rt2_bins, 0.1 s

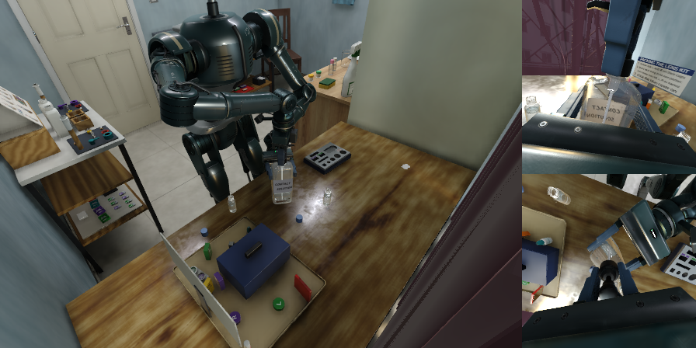R 413 -105 198, 0 -1 -100, -44 90 -1, 31. L 420 -113 137, 75 -66 0, -66 -75 0, 75. Base. Camera 854 -678 744, -53 55 -65, 75 66 -5

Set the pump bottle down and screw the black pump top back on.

0 128 128 128 128 128 90 196 128 128 128 128 128 128 92 128 128 128
